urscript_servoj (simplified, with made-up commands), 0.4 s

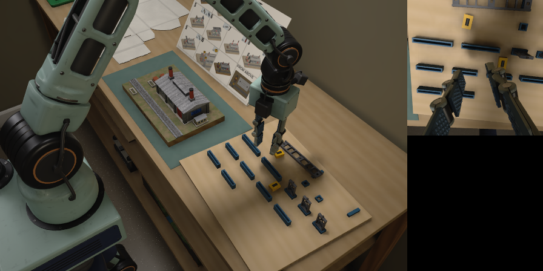R joints -6 35 -15 105 13 42 -33, 511 -48 131, -1 0 -100, 29 -96 0, 35. Torso joints 424. Base. Camera 22 -524 871, 37 58 -73, 83 -55 -2
servoj([-0.1031, 0.6147, -0.2615, 1.8331, 0.2271, 0.7301, -0.5804])
rq_move(190)
set_torso([0.424])
set_base([0.000, 0.000, 0.0000])

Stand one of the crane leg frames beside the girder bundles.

servoj([-0.0226, 0.6719, -0.3154, 1.7758, 0.2896, 0.7400, -0.4733])
